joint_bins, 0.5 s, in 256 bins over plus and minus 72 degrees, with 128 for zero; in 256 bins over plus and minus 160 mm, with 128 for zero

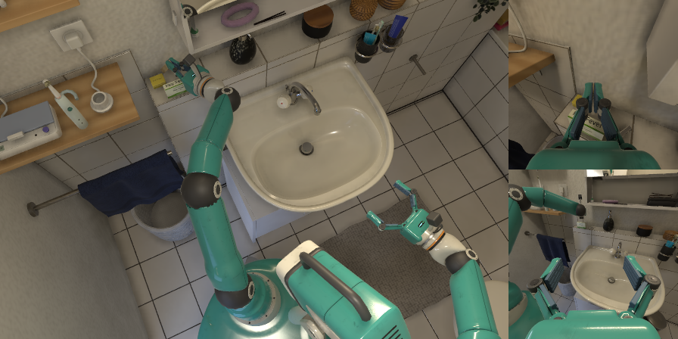R joints 5 -12 132 79 62 55, 385 -83 1153, 41 91 -7, 91 -41 6, 96. L joints 13 25 81 73 -60 -75, 586 592 1113, 35 91 -21, 93 -36 0, 1. Torso joints 447. Camera -1 115 2135, 33 12 -94, 35 -94 0

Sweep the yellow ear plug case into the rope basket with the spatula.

128 128 128 128 128 128 255 129 127 131 126 128 131 1 128
